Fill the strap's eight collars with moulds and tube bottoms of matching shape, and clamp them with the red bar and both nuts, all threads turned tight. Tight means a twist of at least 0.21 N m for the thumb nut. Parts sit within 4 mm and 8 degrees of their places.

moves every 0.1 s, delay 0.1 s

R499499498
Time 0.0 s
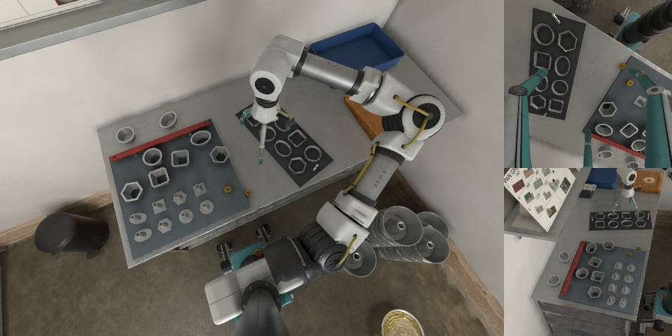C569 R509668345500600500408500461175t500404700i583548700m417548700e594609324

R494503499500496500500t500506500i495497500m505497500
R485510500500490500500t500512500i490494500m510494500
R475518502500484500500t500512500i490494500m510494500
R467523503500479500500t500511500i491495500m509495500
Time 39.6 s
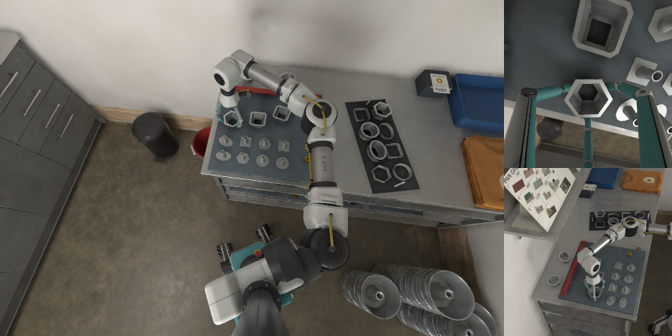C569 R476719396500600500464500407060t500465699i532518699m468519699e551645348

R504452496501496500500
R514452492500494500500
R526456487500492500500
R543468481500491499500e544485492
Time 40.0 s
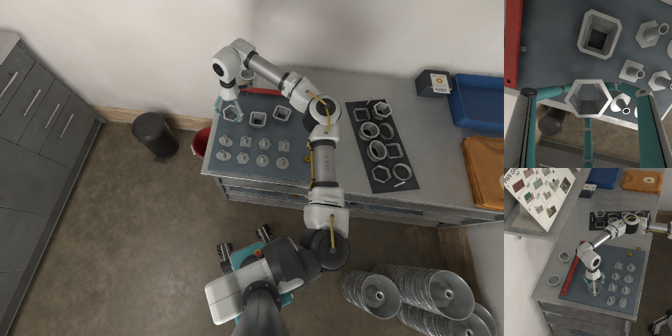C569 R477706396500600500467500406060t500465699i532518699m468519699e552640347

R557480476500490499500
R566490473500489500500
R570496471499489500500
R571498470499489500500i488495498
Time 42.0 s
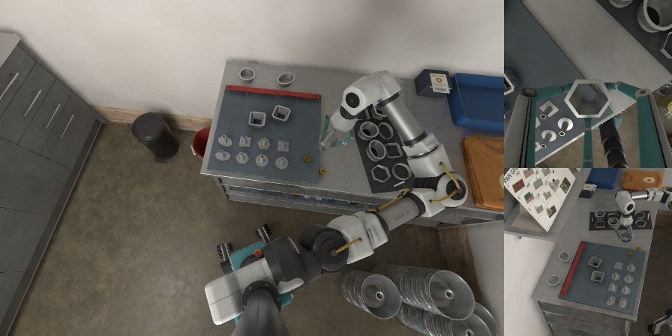C569 R579698355500600500525500403060t500465699i531518699m468519699e633651289

R570499469500488500500
R570499470500489500500e512504440
R570499469500489499500e510489440
R571498470500489499500e507473440
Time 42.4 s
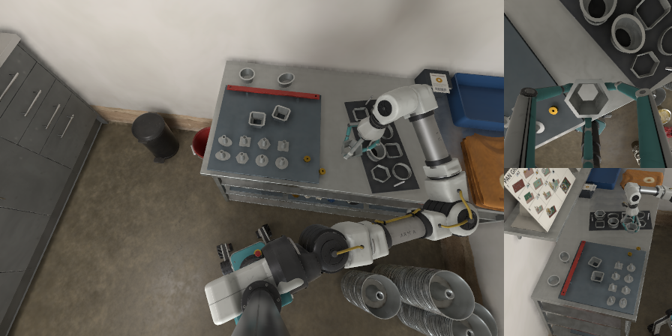C569 R601698346499600500537501407060t500465699i531518699m468519699e639656271

R570498470500489499500e504467441
R570500471500489499500e500461445
R567505472501489499500e497465452
R556516476501489499500
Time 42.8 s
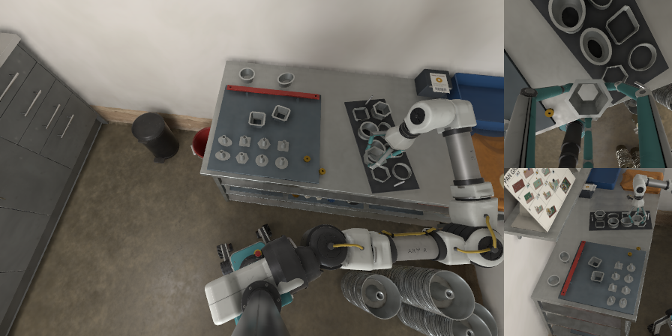C569 R623699338499600500548500412060t500465699i531518699m468519699e640648253

R543527481501490499500
R526534488500493499500
R514534493500495499500
R505524497
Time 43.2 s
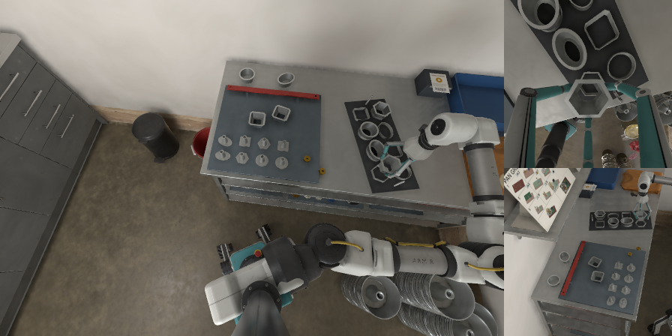C569 R639705332500600500557500418060t500465699i531518699m468519699e639642242

hold
hold
hold
R499499499
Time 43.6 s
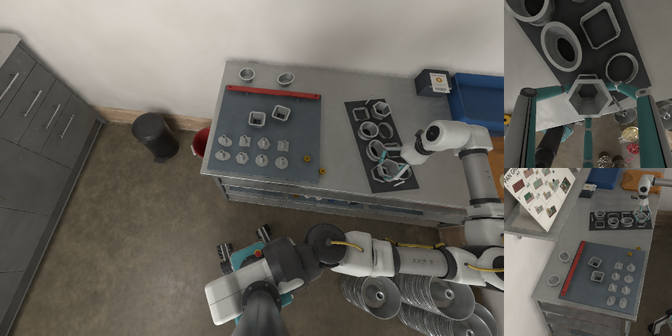C569 R640712331500600500559500419060t500465699i531518699m468519699e639642241

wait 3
Ri487495497m512494498
R499498500
hold
hold
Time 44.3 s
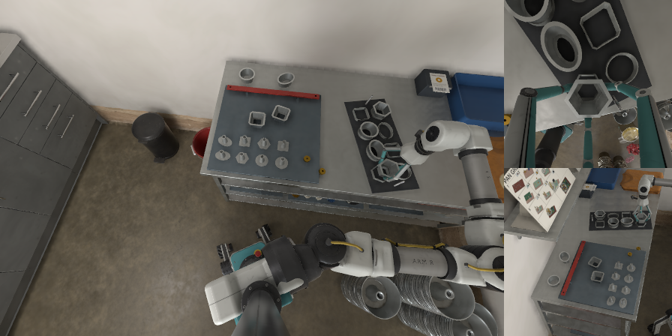C569 R640712331500600500559500419060t500465699i531519699m468519699e639643241

R498506501498500499500
R497513501497500497500
R497518502
R497518501e501504509
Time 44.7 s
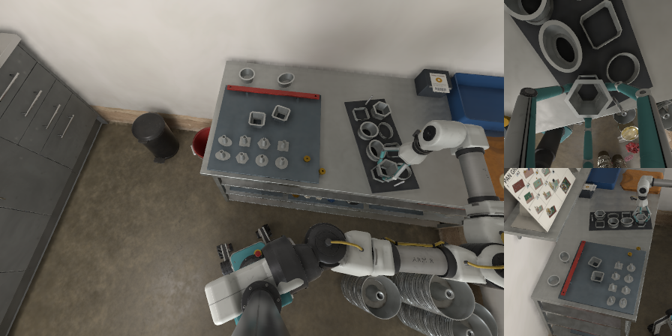C569 R640714332502600498559498419060t500465699i531519699m468519699e639642242

R498516500e501506506
R499514499t500504499i491495498m510496498e501506504
R499509499t500501500i497498500m503499500
Rt500499500i501500500m499500500
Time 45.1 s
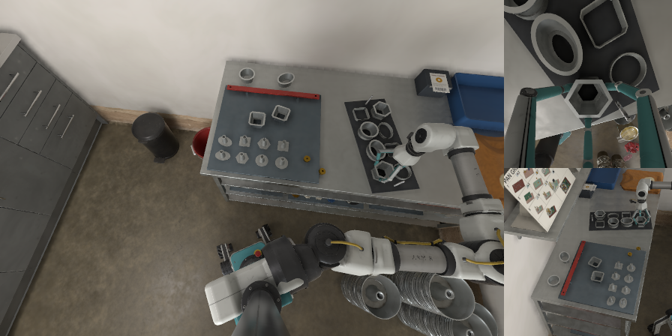C569 R640720332503600497559496419060t500465699i531519699m468519699e640643244

Rt500499500i501501500m499501500
Rt500498500i501501500m498501500
R499499499t500498500i502501500m498501500
Rt500494500i505503500m495503500
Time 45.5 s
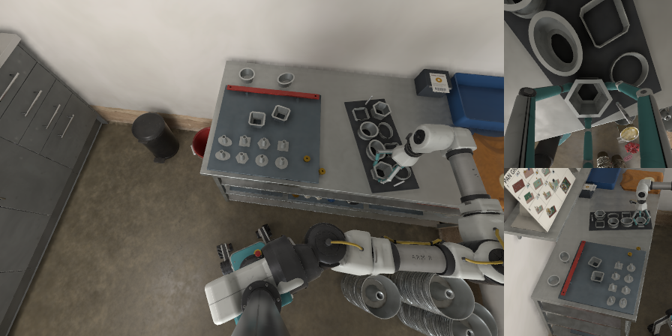C569 R640721332503600497559496419064t500463699i533520700m466520699e640644244

Rt500489500i510505500m491505500
Rt500489501i509505500
hold
hold
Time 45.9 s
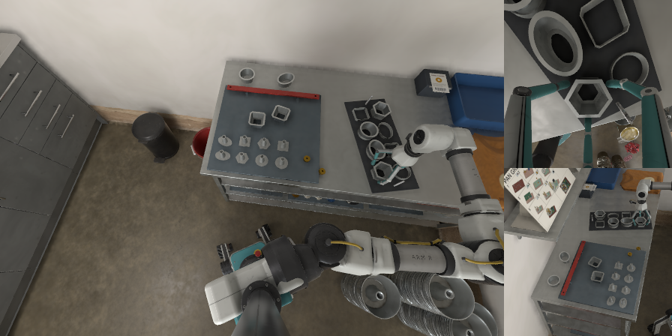C569 R640721332503600497559496419086t500451699i542525700m457525699e640644244

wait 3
R499486499
R499474499
R495461501500501500500e500496506
R489456504500502500500t500497500i503501500m497501500e500495510
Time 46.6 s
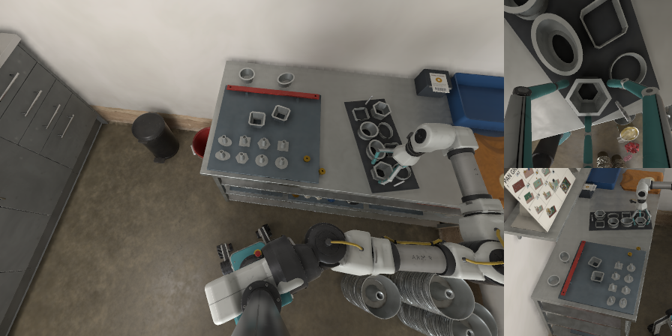C569 R640718332503600498559496419087t500450700i543525699m457525699e639643244

R476458510500504500500e501498518
R462465517500505500500e501498528
R448477523500506500500i501501500e501501537
R439487527500506501500e500503544
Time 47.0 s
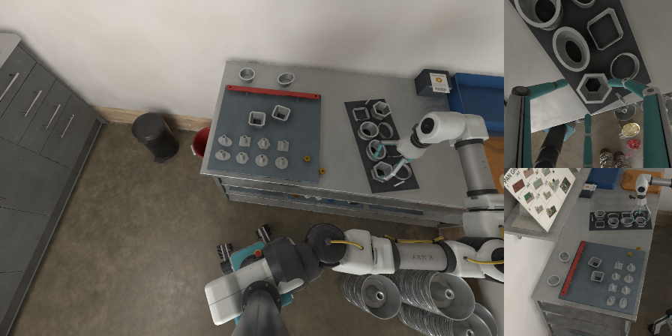C569 R634706335503600498556497417093t500447700i546526699m454526699e640642247

R434495530500507501500e499506548
R431497531500507501500
R430499531501507501500
R430498530501507500500
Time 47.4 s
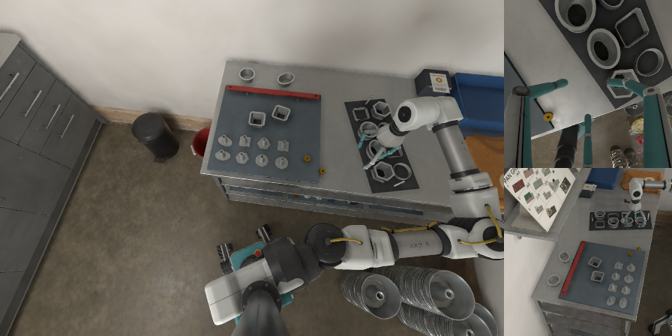C569 R615703343502600497550497413093t500447700i546527699m454526699e640643261

R431499530501507500500
R431498530501507501500
R431499530501507501500
R431498530501507501500
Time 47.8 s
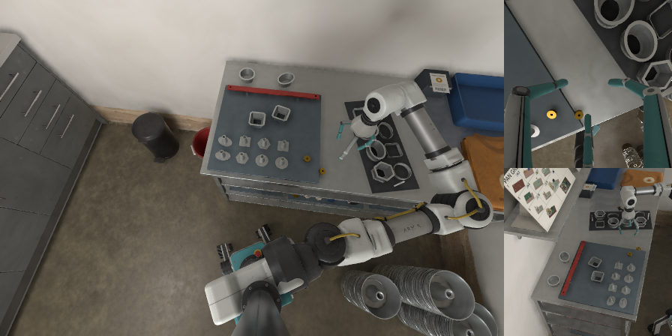C569 R594703353502600498543497410093t500447700i546527699m454526699e637646279

R431498530500507501500
R431498530500506501500
R431499530501506500500
R431499531501507500500e460511559
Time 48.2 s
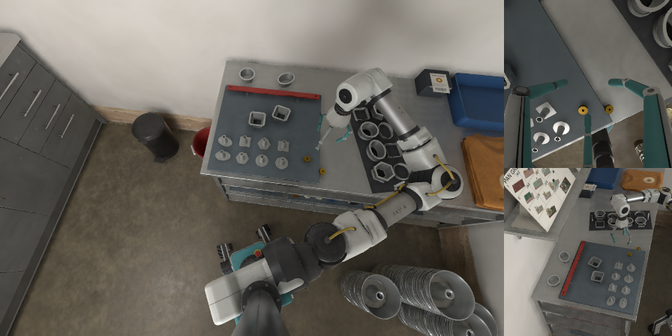C569 R573703363501600498537498407093t500447700i546527699m454526699e629651299

R431499530501507500500
R431498531501507500500
R431498530501507500500
R431498530501507500500
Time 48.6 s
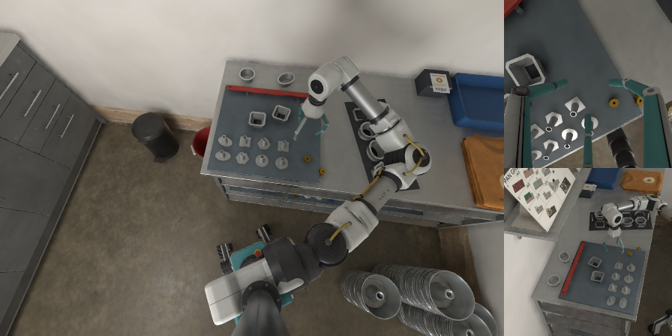C569 R552703373501600498530498405093t500447700i546527699m454526699e615654317

R431498529501507501500
R431498530502507501500
R431498530502507501500e443494536
R431499530502506500500e441489533
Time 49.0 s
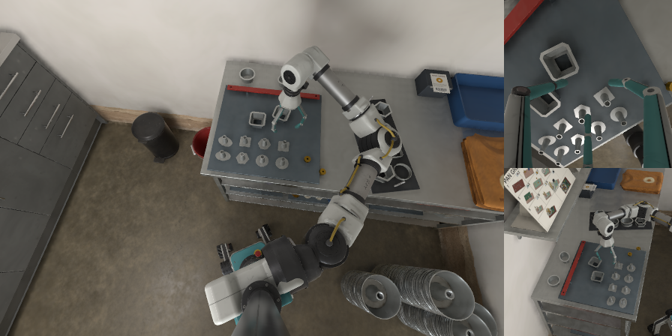C569 R531702382500600498522498403093t500447700i546527699m454526699e598655332

R435500528501506500500
R441502525501506500500
R456509518
R472515512
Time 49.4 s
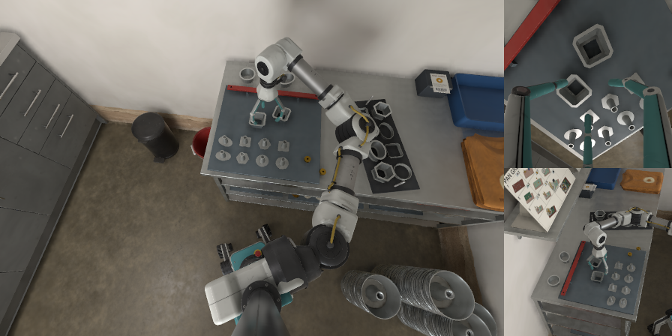C569 R511703392500600499516499401093t500447700i546527699m454526699e580653341

R486514505502502500500
hold
hold
hold
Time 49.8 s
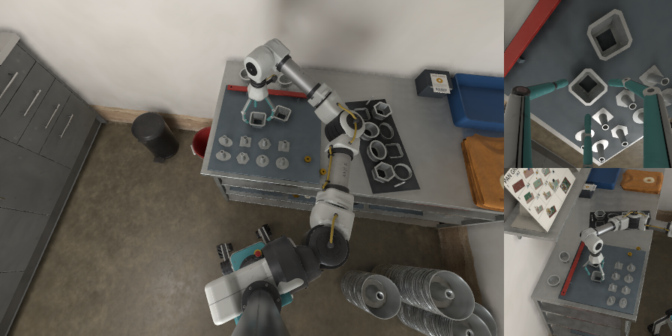C569 R504707395500600500513500401093t500447700i546527699m454526699e574654343

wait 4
R500499498
hold
hold
hold
R500511499
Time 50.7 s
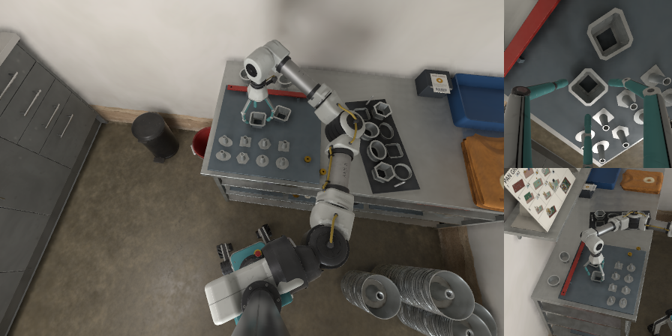C569 R504708395500600500513500401093t500447700i546527699m454526699e575654343

R500523499
R500532499
R500531499
R499522498500500501500
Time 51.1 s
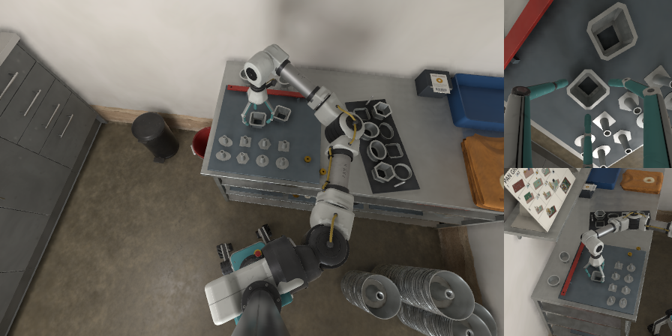C569 R504713395500600500513500401093t500447700i546527699m454526699e575656343

hold
hold
R500500499500500500500t500502500i498499500m503499500
Rt500508500i493496500m508496500
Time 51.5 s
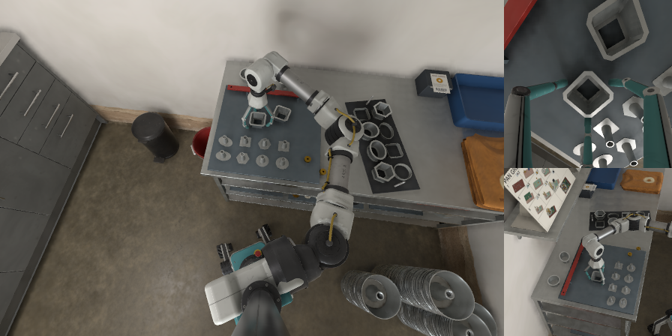C569 R504719395500600500513500401093t500447700i546527699m454526699e576659343

Rt500512500i490494500m511494500
Rt500512500i490494500m510494500
R499498498t500512500i490494500m510494500
Rt500501500i490494500m510494500
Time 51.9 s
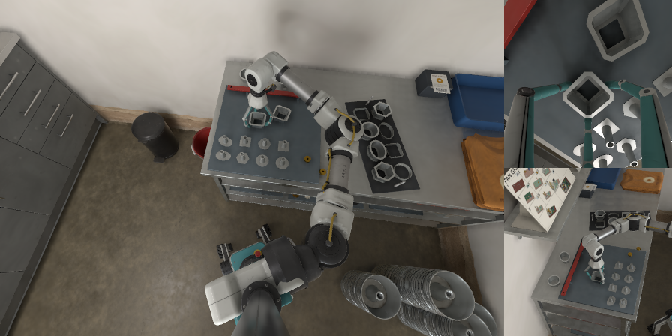C569 R504719395500600500513500401071t500459700i537521700m464521699e576659343

Rt500502499i497498499m504498499
Rt500506498i492496498m509495498
Rt500512497i488495497m513494497
Rt500510498i487494497m513493497
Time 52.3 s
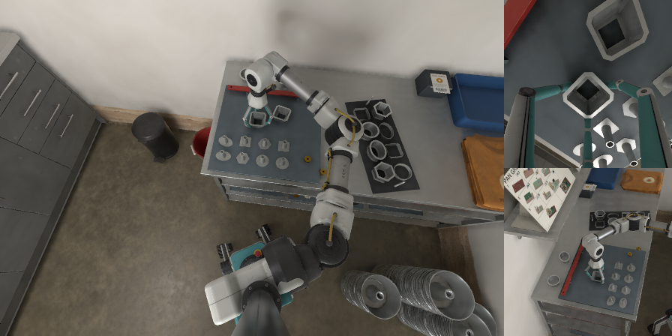C569 R504719395500600500513500401066t500461699i535519699m466520700e576659343

Rm513492497
hold
Ri487494498
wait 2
R500486499
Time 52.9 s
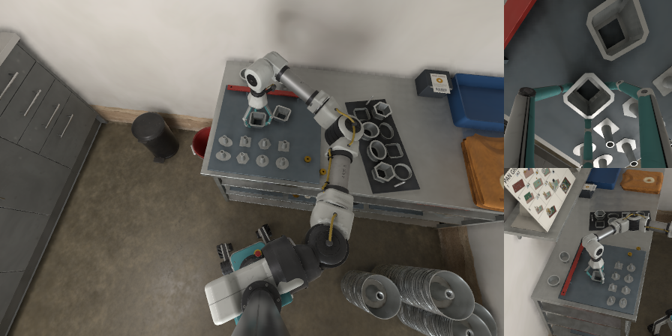C569 R504719395500600500513500401065t500463699i534520699m466520699e576659343

R500472499
R501457498500499500500
R505451497i487495498
R517451494500498500500
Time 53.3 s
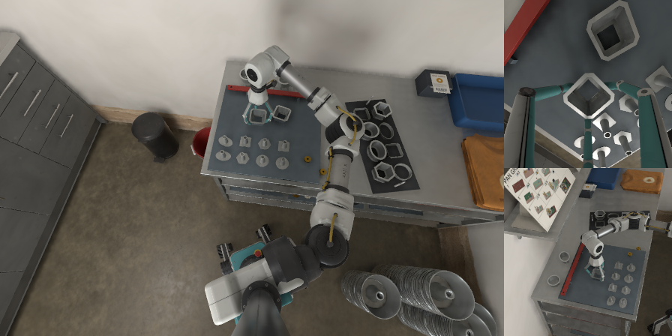C569 R504711395500600500513500401065t500463699i534520699m466520699e575657343

R531456491500498500500e523478492
R549469487500497500500e540480484
R562481484500497500500e553487476
R571491481500497500500t500507500m514493498
